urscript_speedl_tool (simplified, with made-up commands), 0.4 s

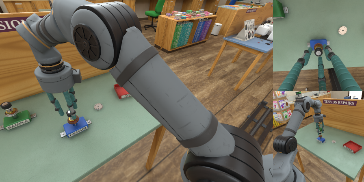R -236 422 348, 0 100 0, 26 0 97, 47. Base. Camera 1400, 5 65 76, 100 -7 0

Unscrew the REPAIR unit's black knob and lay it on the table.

speedl(in_tool([-0.001, 0.001, -0.001, 0.01, 0.00, -1.70]), a=5)
rq_move(219)
set_base([0.000, 0.000, 0.000])
